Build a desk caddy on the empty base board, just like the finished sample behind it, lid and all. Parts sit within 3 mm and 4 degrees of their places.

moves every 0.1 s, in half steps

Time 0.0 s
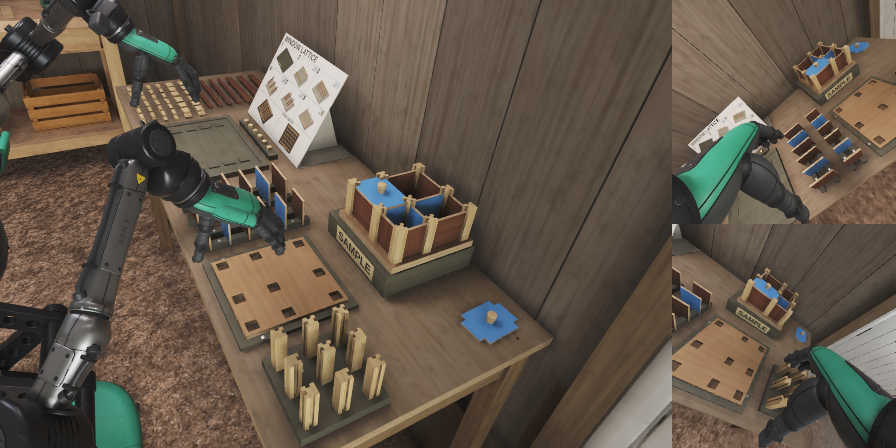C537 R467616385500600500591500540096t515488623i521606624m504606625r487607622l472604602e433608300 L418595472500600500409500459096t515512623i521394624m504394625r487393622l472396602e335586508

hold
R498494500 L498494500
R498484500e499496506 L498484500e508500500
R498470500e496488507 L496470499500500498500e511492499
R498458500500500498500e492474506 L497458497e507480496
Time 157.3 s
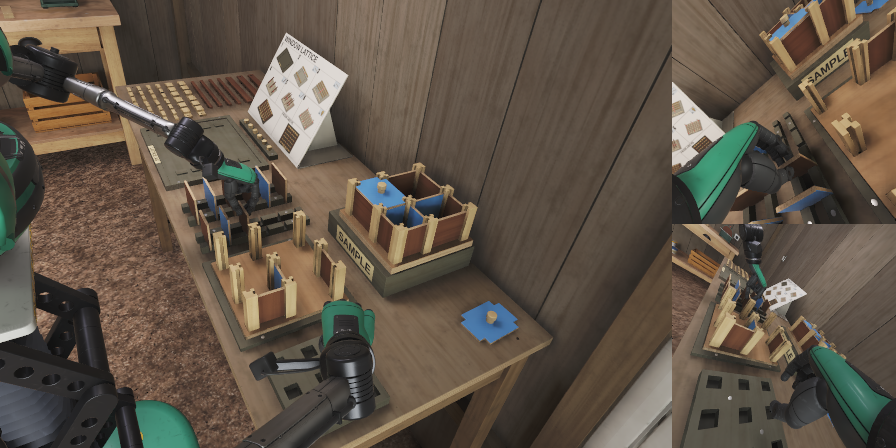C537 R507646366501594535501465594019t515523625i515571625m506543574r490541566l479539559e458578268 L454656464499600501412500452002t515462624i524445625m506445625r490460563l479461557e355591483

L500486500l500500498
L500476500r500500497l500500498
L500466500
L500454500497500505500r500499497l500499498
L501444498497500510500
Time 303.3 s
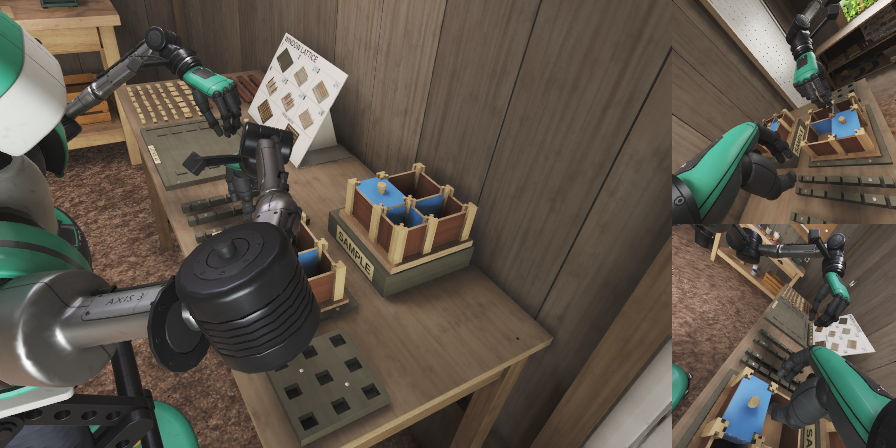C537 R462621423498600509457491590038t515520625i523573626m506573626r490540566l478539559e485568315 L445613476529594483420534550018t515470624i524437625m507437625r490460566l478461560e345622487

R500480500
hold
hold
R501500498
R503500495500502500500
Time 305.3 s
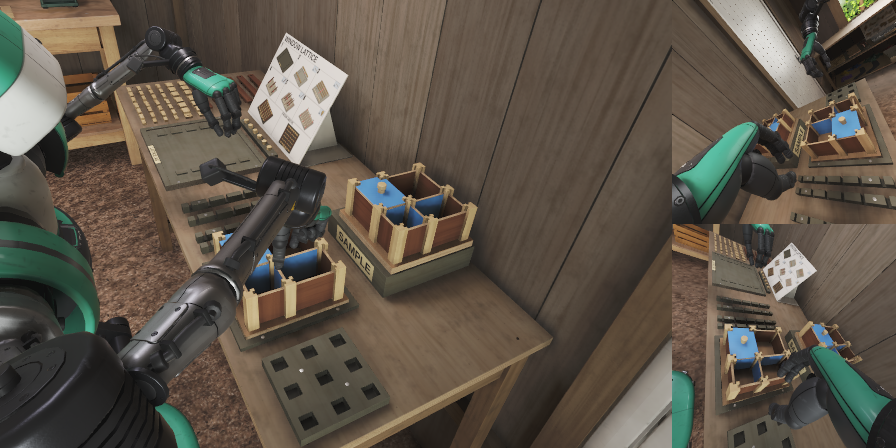C537 R485617384485599503523501597038t515520625i523573626m506573626r490540566l478539559e466562280 L445613476529594483420534550018t515470624i524437625m507437625r490460566l478461560e345622487

R492498449508532526500e462534441
R483498461512528528500e466544443
R477500471515524527500e472556452
R480498479516518525500e482570460
R492498486519510520500e494586471
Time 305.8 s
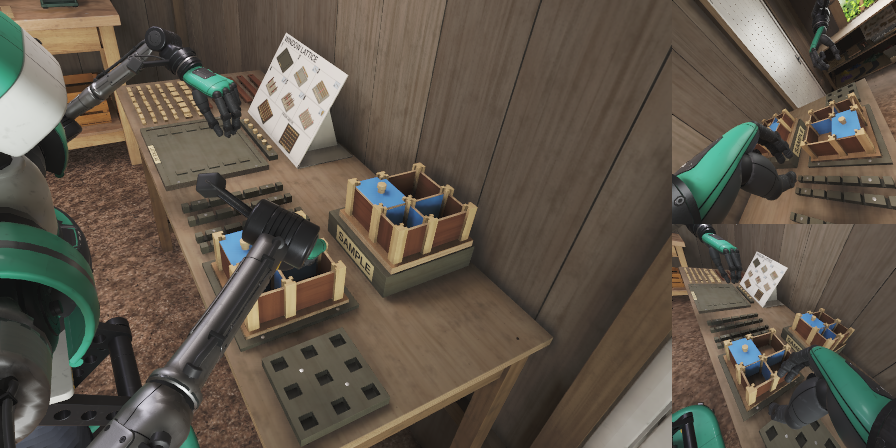C537 R480616376465591521544496590038t515520625i523573626m506573626r490540566l478539559e458576266 L445613476529594483420534550018t515470624i524437625m507437625r490460566l478461560e345622487

R506500497520500514500e508604482
R510504510522492506500e522610501
R508508526521484500500e532612521
R505508540518478497500e541604537
R499506555513474489500e553590560
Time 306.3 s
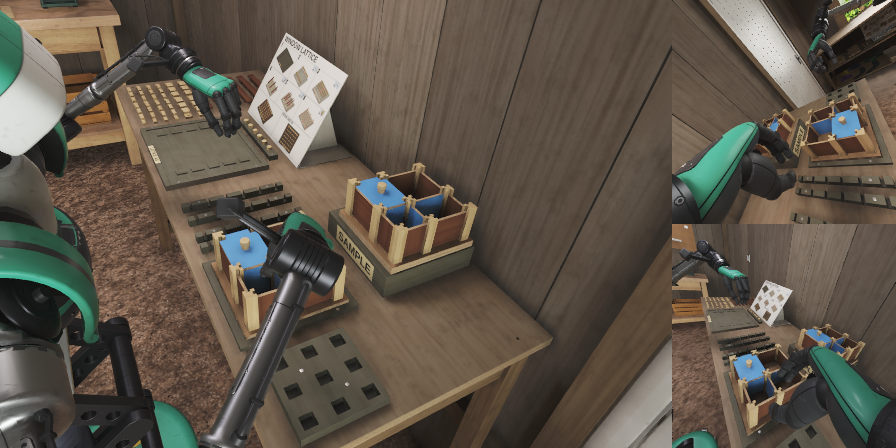C537 R482617383459585532533481592038t515520625i523573626m506573626r490540566l478539559e464604268 L445613476529594484420534550018t515470624i524437625m507437625r490460566l478461560e345622487

R494508563511472485500e555576573
R487504571508470482500e554560582
R480504576505468480500e553542588
R471500578502468476500e552526594
R464500574501468475500e547514594
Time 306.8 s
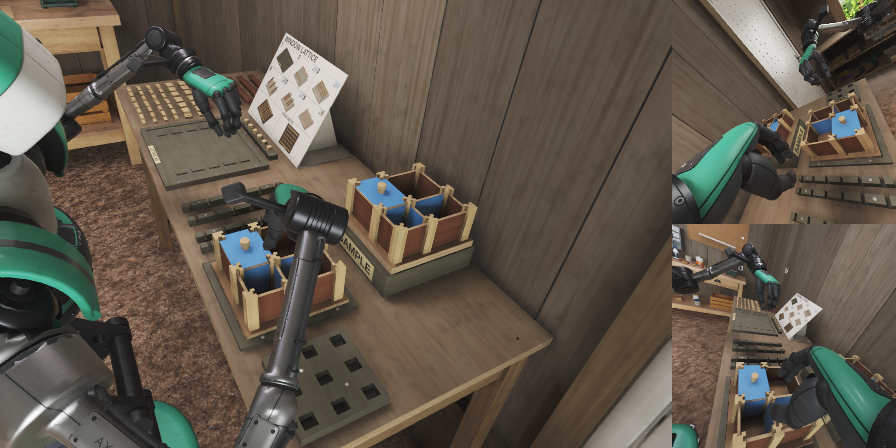C537 R477619401467591525501474596038t515520625i523573626m506573626r490540566l478539559e478618290 L445613476529594484420534550018t515470624i524437625m507437625r490460566l478461560e345622487

R459500571499468474500e541502590
R459498567497470473500e535492587
R459498559495472472500e529484581
R461500552494476474500e523482573
R465498545495478476500e517480563
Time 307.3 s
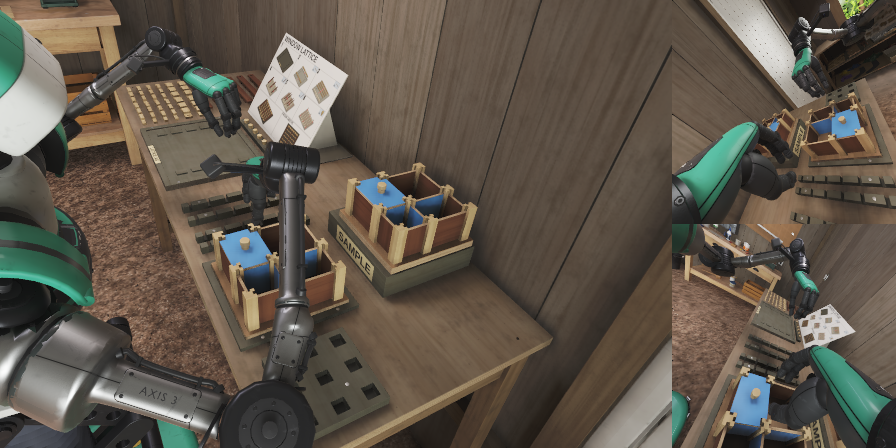C537 R468619417484598514471482594038t515520625i523573626m506573626r490540566l478539559e487616312 L445613476529594484420534550018t515470624i524437625m507437625r490460566l478461560e345622487

R469500538496482479500e512478555
R474500529497484482500
R479500520497488485500
R485500514497492489500
R492500509498496492500
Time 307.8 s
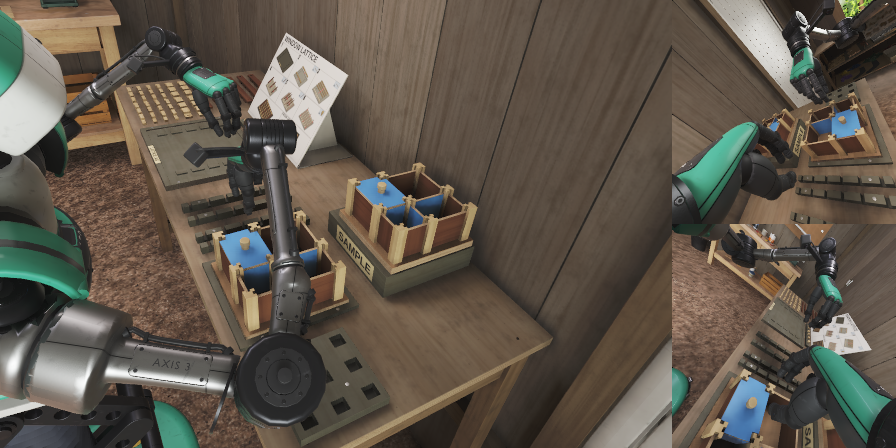C537 R463619423496600509459490590038t515520625i523573626m506573626r490540566l478539559e489612323 L445613476529594483420534550018t515470624i524437625m507437625r490460566l478461560e345622487

R497500505
hold
hold
hold
hold
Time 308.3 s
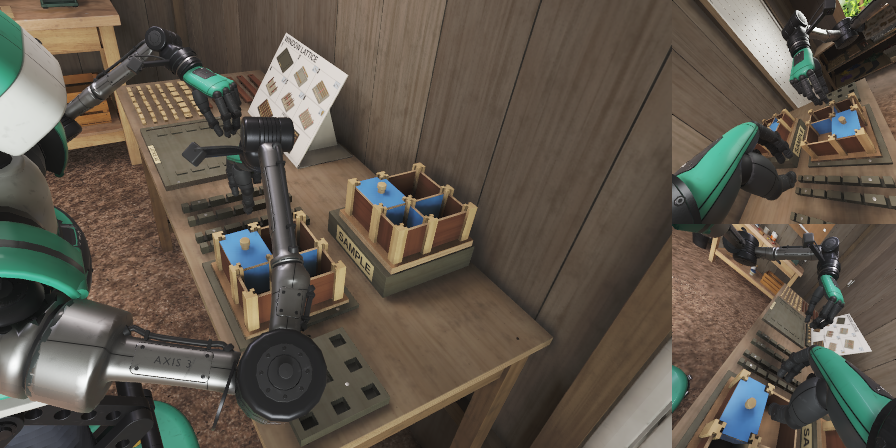C537 R463619423498600509458491590038t515520625i523573626m506573626r490540566l478539559e489611324 L445613476529594483420534550018t515470624i524437625m507437625r490460566l478461560e345622487

hold
hold
hold
hold
hold
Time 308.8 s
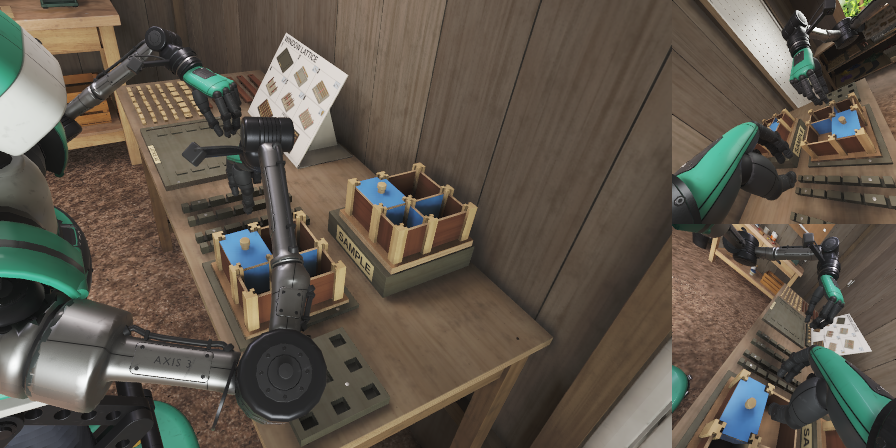C537 R463619423497600509458490590038t515520625i523573626m506573626r490540566l478539559e489611324 L445613476529594483420534550018t515470624i524437625m507437625r490460566l478461560e345622487

done
